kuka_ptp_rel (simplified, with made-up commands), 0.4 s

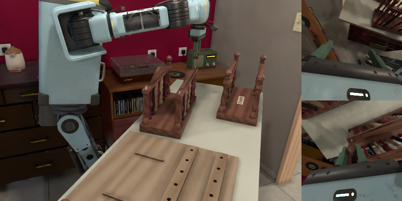R joints 109 16 -99 64 -79 89 -84, 565 -113 275, 0 -1 -100, -75 -66 0, 28. L joints 127 104 -110 136 96 -60 -7, 339 351 296, 49 -42 -76, -64 -76 0, 110. Torso joints 512. Base. Camera -118 -1178 585, 35 84 -42, 93 -37 2

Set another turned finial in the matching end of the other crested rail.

R: PTP_REL {A1 -0.98, A2 0.32, A3 -0.37, A4 0.84, A5 -0.62, A6 -1.11, A7 0.48}
R: GRIP(0.0)
